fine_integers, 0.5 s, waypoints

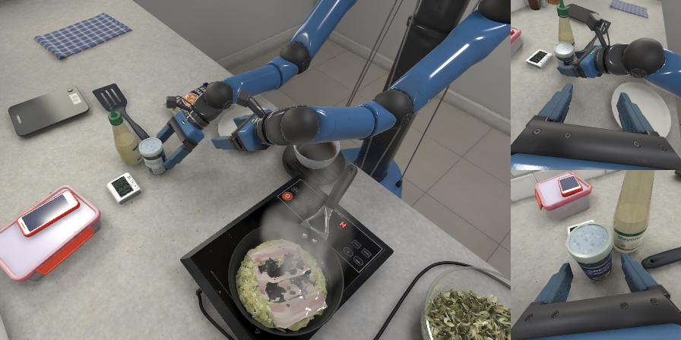R 873 -188 49, 82 -14 -56, -16 -99 0, 82. L 746 -44 158, 20 -80 -56, -97 -24 0, 76. Camera 1065 427 713, -41 -48 -78, -76 65 1
87303,-18824,4885,26981,-2185,14338,8220,74600,-4357,15834,18593,-14529,9900,7575

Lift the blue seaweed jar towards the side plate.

89431,-19278,3399,26975,-2180,14376,8220,74592,-4350,15829,18588,-14528,9895,7575
